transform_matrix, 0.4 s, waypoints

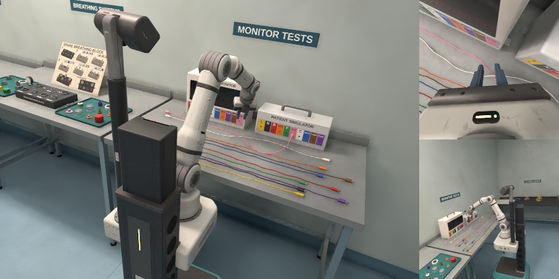R 652 -28 930, 36 20 -91, 48 -88 -1, 25. Base. Camera -748 -417 1557, 82 32 -47, 40 -91 7
matrix: 0.799 0.482 0.358 0.652 0.437 -0.876 0.204 -0.028 0.412 -0.006 -0.911 0.930; gripper: 0.025
base: 0.000 0.000 0.000

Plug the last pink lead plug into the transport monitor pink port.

matrix: 0.637 0.718 0.280 0.654 0.652 -0.696 0.300 0.121 0.411 -0.008 -0.912 0.924
